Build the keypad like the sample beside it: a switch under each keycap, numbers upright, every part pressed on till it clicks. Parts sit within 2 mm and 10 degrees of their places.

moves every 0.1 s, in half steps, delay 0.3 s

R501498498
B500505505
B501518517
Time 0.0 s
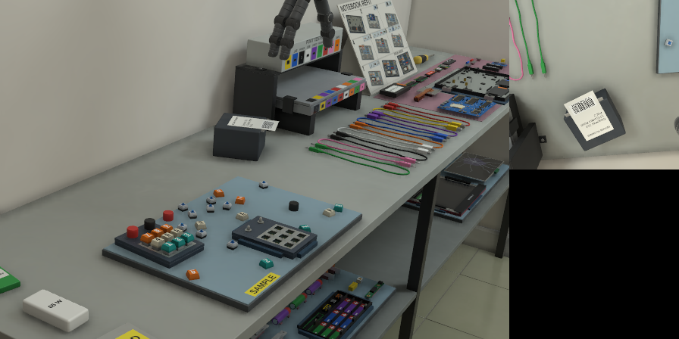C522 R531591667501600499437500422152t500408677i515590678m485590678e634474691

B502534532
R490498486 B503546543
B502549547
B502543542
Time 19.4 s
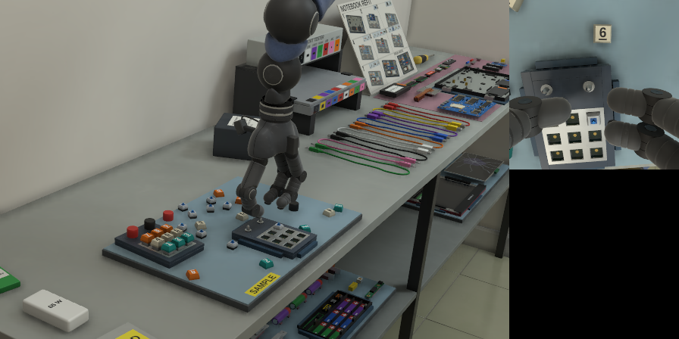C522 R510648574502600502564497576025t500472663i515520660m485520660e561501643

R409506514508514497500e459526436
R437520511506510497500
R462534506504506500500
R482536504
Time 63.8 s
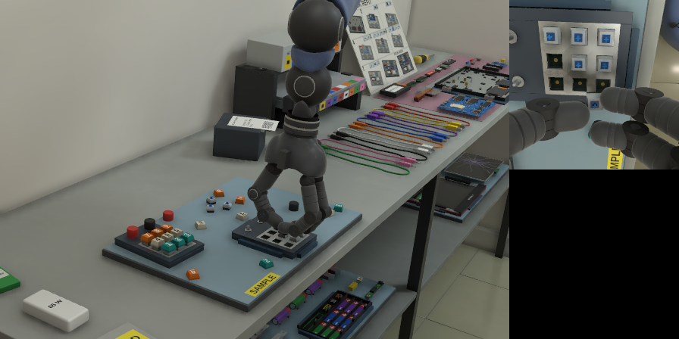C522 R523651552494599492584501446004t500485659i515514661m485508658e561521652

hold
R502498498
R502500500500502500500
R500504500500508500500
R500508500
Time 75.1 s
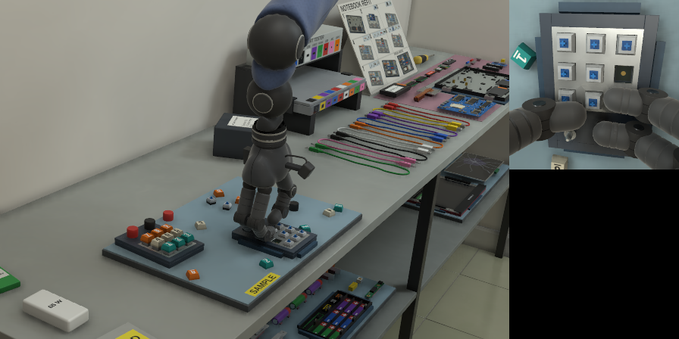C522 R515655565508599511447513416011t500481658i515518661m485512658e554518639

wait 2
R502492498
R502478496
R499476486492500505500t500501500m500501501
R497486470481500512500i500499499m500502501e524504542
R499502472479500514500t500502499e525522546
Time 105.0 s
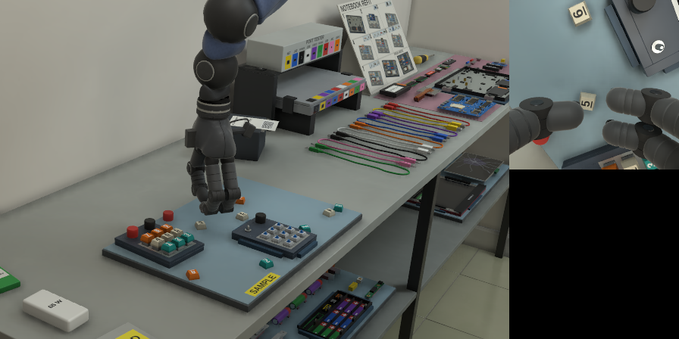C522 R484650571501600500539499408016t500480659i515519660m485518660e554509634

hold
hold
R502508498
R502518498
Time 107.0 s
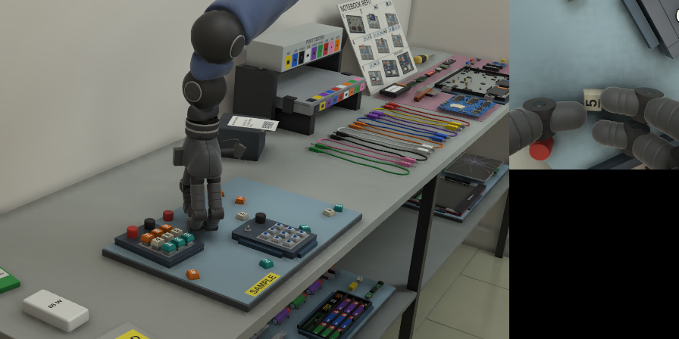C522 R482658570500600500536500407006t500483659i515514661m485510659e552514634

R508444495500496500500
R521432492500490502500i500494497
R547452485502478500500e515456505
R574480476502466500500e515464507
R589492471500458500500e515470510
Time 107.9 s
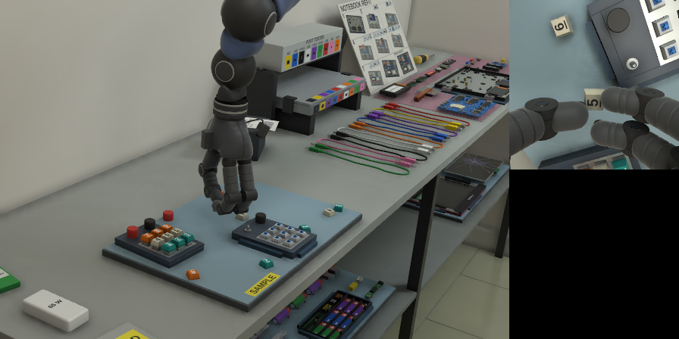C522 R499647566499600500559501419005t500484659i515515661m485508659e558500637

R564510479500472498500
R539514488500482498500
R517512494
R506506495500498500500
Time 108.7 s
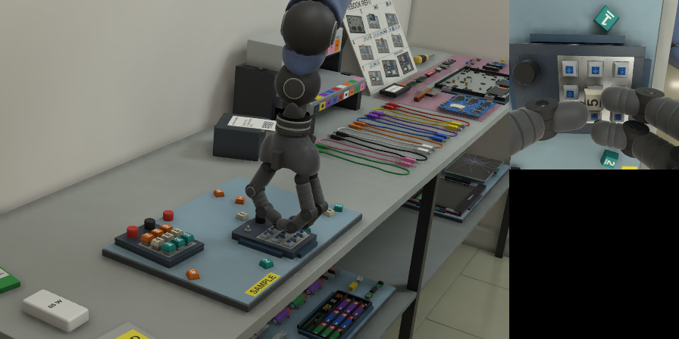C522 R521651560499600500584501446005t500484659i515515661m485508659e559498638

R500502498
R500504498
R502506498
R502504498
R502504498
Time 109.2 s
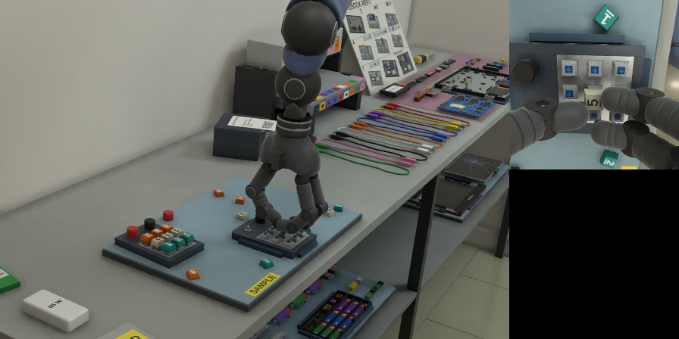C522 R521651560499600500584500446005t500484659i515515661m485508659e559499638

R500502498
hold
hold
Rt500503499i500495498
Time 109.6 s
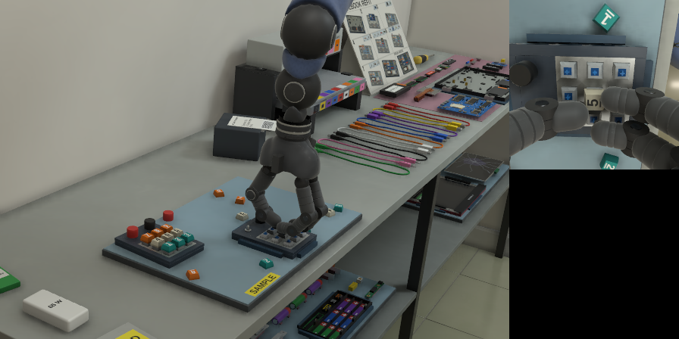C522 R521652560499600500584500446005t500484659i515515661m485508659e559500638

R502500496t500501499i500498499
Rt500499500i500501500m500501500
Rt500498500i500503500m500503500
Rt500496500i500504500m500504500
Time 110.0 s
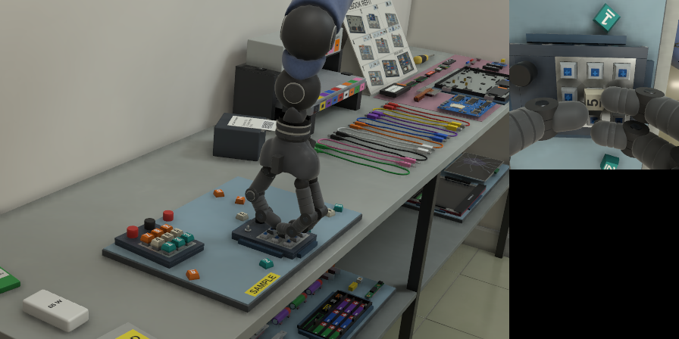C522 R521653560499600500584500446005t500484659i515515661m485508659e559500638

R500498498t500497500m500507500
Rt500499500m500506501
Rt500501499i500500499
Ri500499499
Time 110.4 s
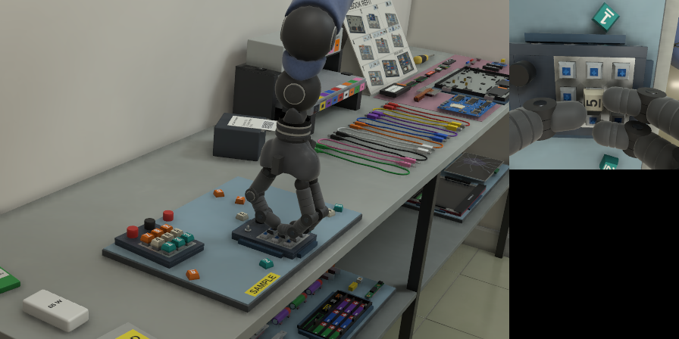C522 R521653559499600500584500446011t500481659i515517661m485511659e559500638

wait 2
Rm500501500
R502496498
R502486498
R506478497500500498500
R519484494495500488500
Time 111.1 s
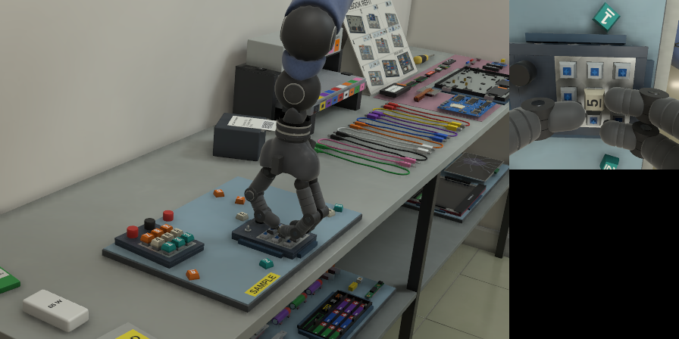C522 R521653560499600500584500446013t500481658i515517660m485516660e559500638

R533496491490500481500
R525510493490500485500
R508516497e499518510
R498522500e494514499
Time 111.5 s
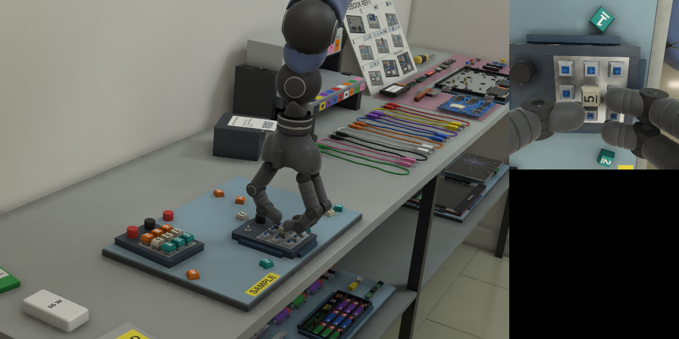C522 R524650559504600497584495446013t500481658i515517660m485517660e560500641

R498522498
R502520498t500498504
Rt500496506
hold
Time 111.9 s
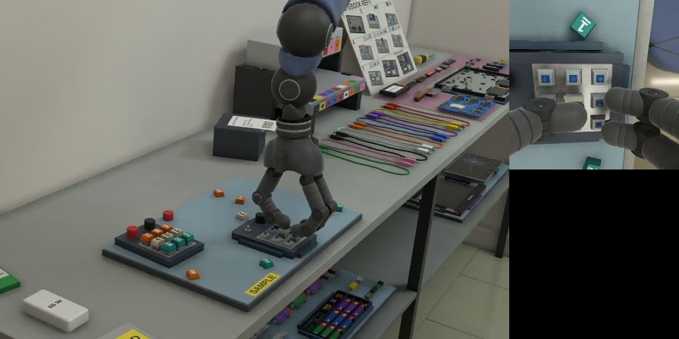C522 R526653559508599494583490446011t500484655i515517660m485517660e560502641

Rt500494508
R506510495t500491509i500501500m500502500
R506490495500494498500t500490510
R506474497500486500500t500489510
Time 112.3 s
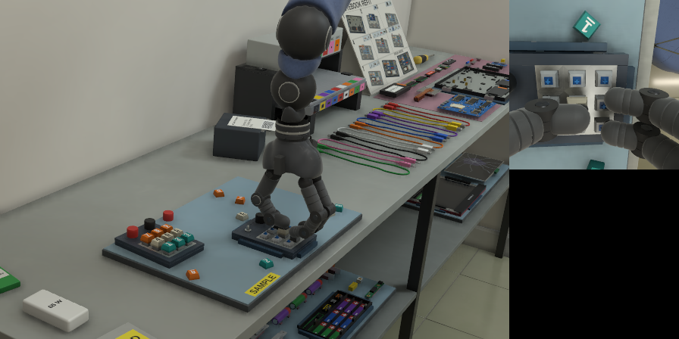C522 R525653559508600494583490446009t500485654i515517660m485517660e560502641

R504474504502466502500t500490507i500501500
R507484509502448502500t500497501
R511492513502430504500t500503496e502462480
R512494515501418508500t500505495e503460476
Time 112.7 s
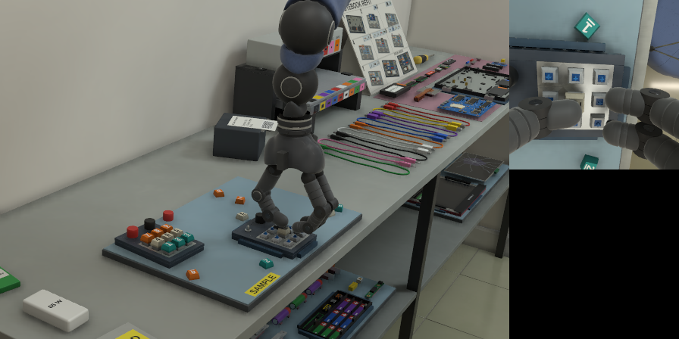C522 R526650560508600496589491456021t500475664i515518660m485519660e561498641

R514494517501410508500e508458483
R512496519501410508500t500503498e511466493
R512496519499410508500e514472501
R512498521499412506500e517472508
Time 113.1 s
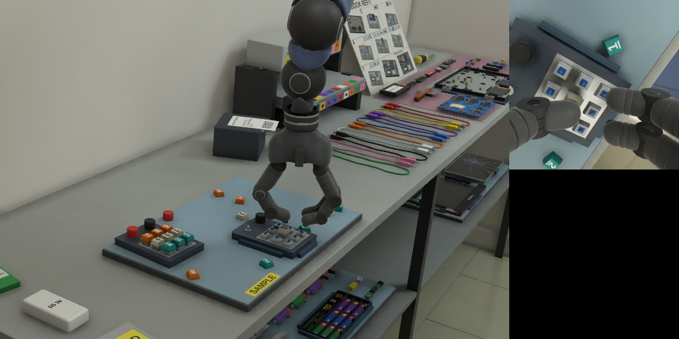C522 R528649563504600500599496510018t500478659i515519660m485519660e562489636

R514498519497412506500e519476512
R512498519497410506500
R512498519494410505500
R512500519494410503500e521488524
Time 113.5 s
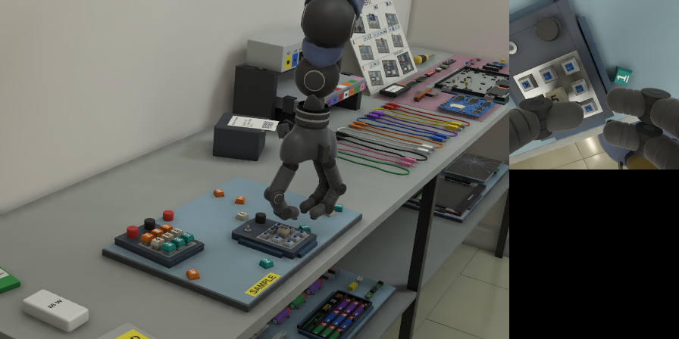C522 R531649568499600499573501568016t500480659i515519660m485519660e565483636

R510500521494410501500e518488518
R510500519494412501500e516494520
R510502515494422501500e519526550
R507504513494436501500e520560574
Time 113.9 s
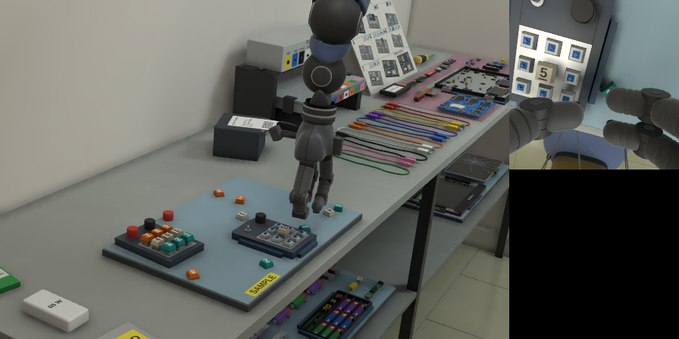C522 R533649572499600494517507598016t500480659i515519660m485519660e569479640

R505522512496454498500e509580571
R505536506498468498500e497580549
R504530500e492556523
hold
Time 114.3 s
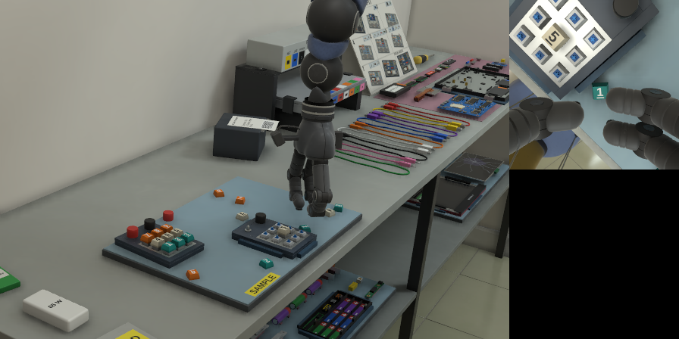C522 R534651576503599489470511595016t500480659i515519660m485519660e573488652

hold
hold
R502510498500498500500e499522510
R502520498e498540518
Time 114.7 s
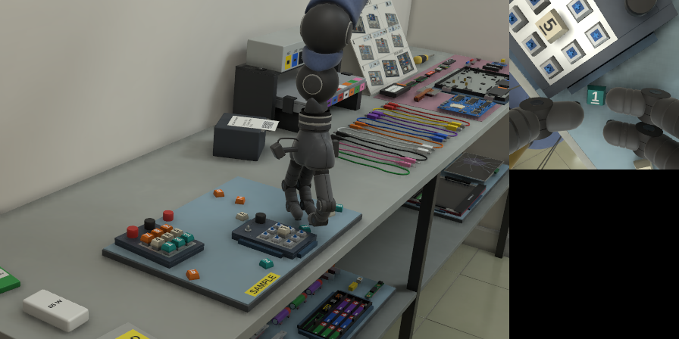C522 R535655576504599489464512593016t500480659i515519660m485519660e572494654

R502520498e498544520
R502508498e502534520
R502502496e501522512
hold
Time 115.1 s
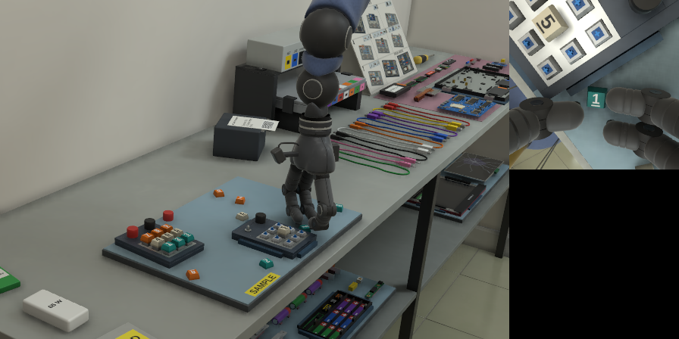C522 R535658576505599489463512592016t500480659i515519660m485519660e572500657

hold
hold
Rt500504500i500495500m500495500
hold
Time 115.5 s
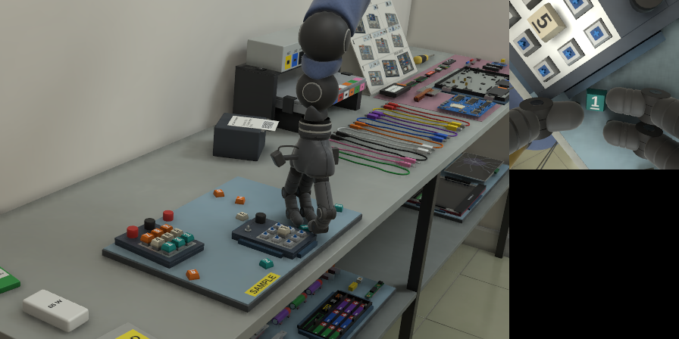C522 R535658576504599489463512592016t500480659i515519660m485519660e572502658

Rt500504500i500495500
Rt500504500i500495500m500495500
Rt500499500i500499499m500495500
Rm500495500
Rm500495500
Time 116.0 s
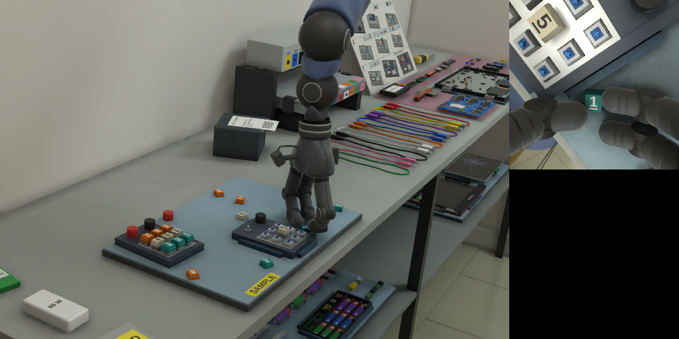C522 R535658576504599489463512592009t500483659i515515661m485514660e572502658

Rt500502499i500498499m500500499
Rt500504498i500497499m500500499
Rt500505498i500496499m500500499
R502478496500502500500
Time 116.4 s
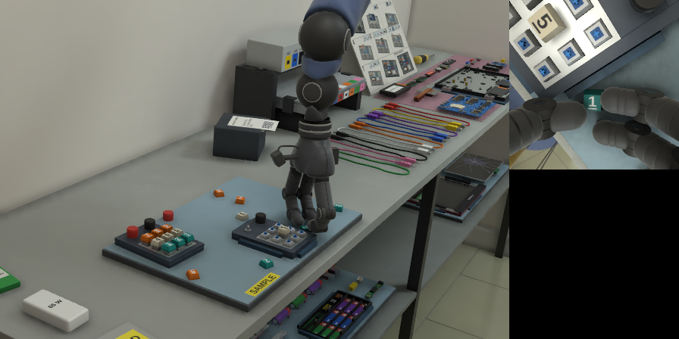C522 R535658576504599489463512592006t500482659i515514660m485509660e572502658

R499442492500506500500
R494432483500518500500i500494497
R491458469500532500500m500499500
R485484455500548500500
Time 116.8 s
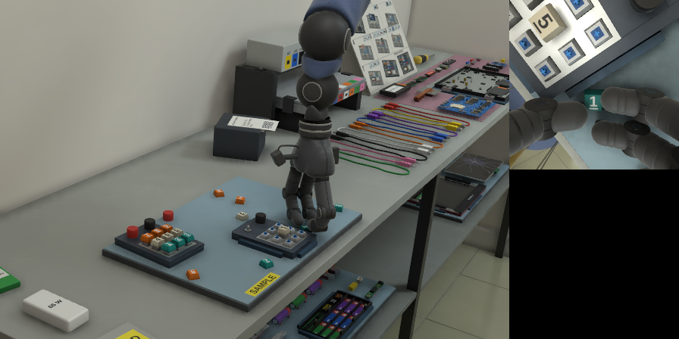C522 R535656575504599489464512593006t500484659i515515661m485509659e573499659

R480496446500560500500e476520482
R478496440500568500500e469522473
R479498438500570500500e467526469
R480500442500564500500e469526473
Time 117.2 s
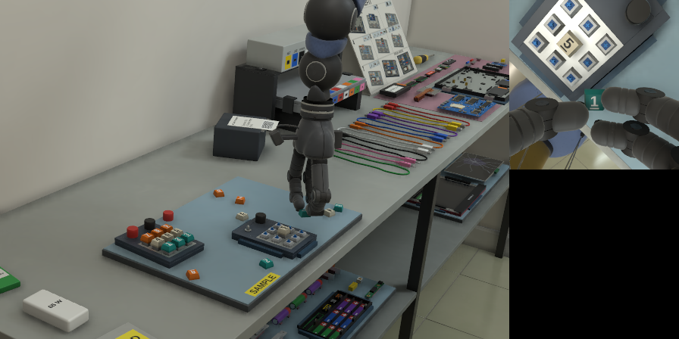C522 R532648569501599488490512599005t500484659i515515661m485508659e572498656

R482504448500556502500e471524475
R486508461500544502500e476524478
R493514471500530500500
R496512482500518500500
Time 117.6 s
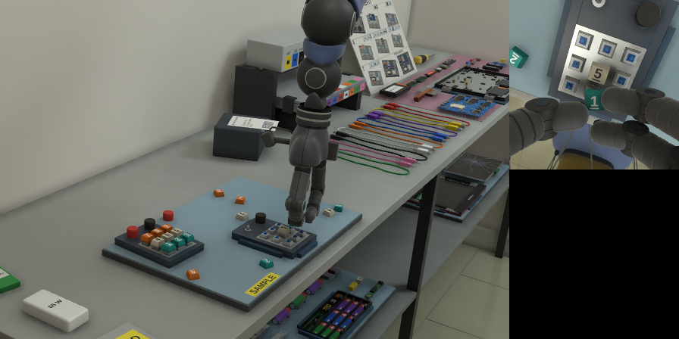C522 R528648557496599489536511593005t500484659i515515661m485508659e565503649

hold
hold
hold
R502500498500502500500
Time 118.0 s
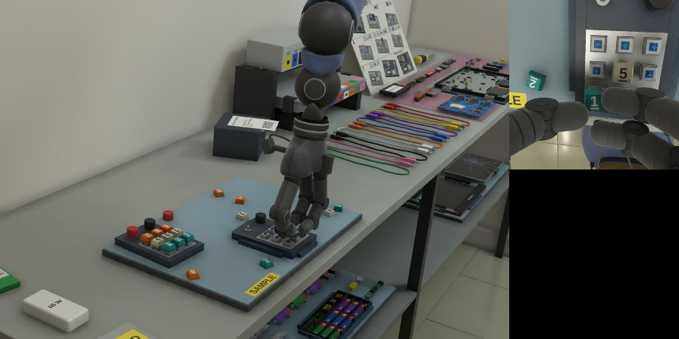C522 R526651552494599491554511584005t500484659i515515661m485508659e561506646

R502504498502506500500
R502506498504506500500
R502506498
R500504498
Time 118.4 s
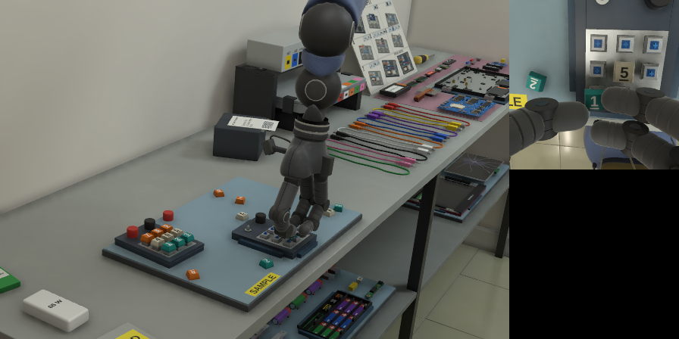C522 R526651552494599491555511583005t500484659i515515661m485508659e561507646

R500504498
R500504498
hold
R502500498500502498500
